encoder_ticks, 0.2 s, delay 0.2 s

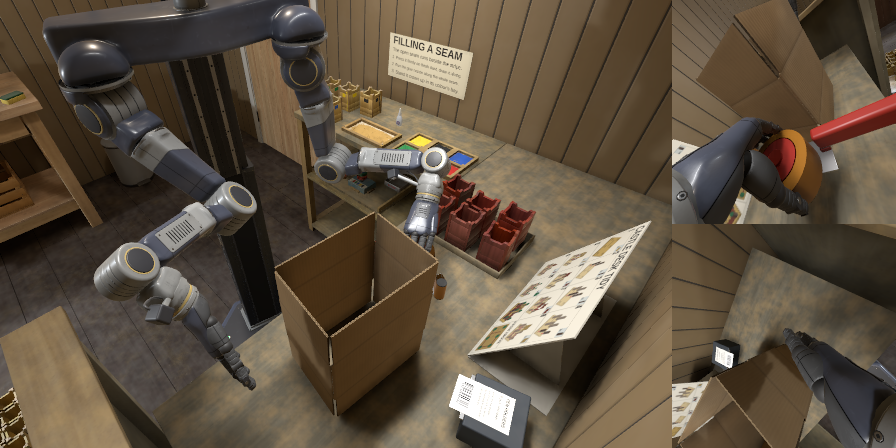R joints -35 49 66 92 -5 -109 55, 542 -105 292, 12 94 -33, 40 -35 -85, 30, tips 56 104 74, 27 144 97, 4 153 102, -18 145 98, -39 123 85. L joints 68 16 -31 87 58 -94 -81, 422 316 143, 14 -16 -98, -62 76 -21, 96, tips 15 11 123, 21 -108 123, 4 -107 125, -13 -104 121, -28 -100 104. Torso joints 743. Base. Camera 925 -156 862, -65 34 -67, 49 87 -3
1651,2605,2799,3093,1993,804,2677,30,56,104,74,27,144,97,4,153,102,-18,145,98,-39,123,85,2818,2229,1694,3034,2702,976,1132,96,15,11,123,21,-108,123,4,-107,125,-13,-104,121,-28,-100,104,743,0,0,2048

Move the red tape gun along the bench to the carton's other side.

1651,2604,2799,3094,1993,804,2677,30,56,104,74,27,144,97,4,153,102,-18,145,98,-39,123,85,2809,2254,1704,3086,2722,934,1196,88,13,-16,126,20,-86,128,5,-94,126,-12,-97,122,-28,-100,105,743,0,0,2048
